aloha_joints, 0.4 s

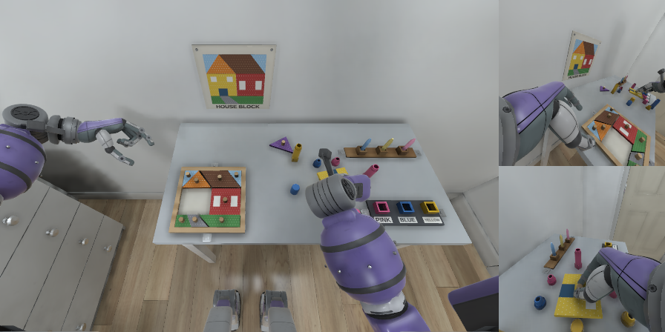R joints 2 14 -18 123 -36 -93 118, 367 -255 75, 53 0 -85, -2 -100 -1, 1, tips 15 35 125, 16 58 126, 6 44 70, -10 41 61. L joints 37 49 -19 64 112 -81 -30, 425 297 136, -38 -66 -64, -87 50 0, 38, tips 15 -10 124, 15 -83 125, 6 -44 74, -10 -40 66. Torso joints 512. Base. Head 0 59. Camera 103 0 591, 52 0 -86, 0 -100 0
[0.649, 0.861, -0.324, 1.120, 1.955, -1.417, -0.518, 0.40, 0.015, -0.010, 0.124, 0.015, -0.083, 0.125, 0.006, -0.044, 0.074, -0.010, -0.040, 0.066, 0.028, 0.247, -0.318, 2.139, -0.635, -1.628, 2.056, 0.02, 0.015, 0.035, 0.125, 0.016, 0.058, 0.126, 0.006, 0.044, 0.070, -0.010, 0.041, 0.061, 0.512, 0.000, 0.000, 0.000, 0.001, 1.029]

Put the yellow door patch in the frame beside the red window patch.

[0.649, 0.860, -0.324, 1.118, 1.955, -1.417, -0.519, 0.40, 0.015, -0.010, 0.124, 0.015, -0.083, 0.125, 0.006, -0.044, 0.074, -0.010, -0.040, 0.066, -0.027, 0.362, -0.376, 2.239, -0.510, -1.499, 1.935, 0.01, 0.016, 0.041, 0.123, 0.017, 0.052, 0.124, 0.006, 0.044, 0.069, -0.010, 0.041, 0.061, 0.512, 0.000, 0.000, 0.000, 0.001, 1.028]
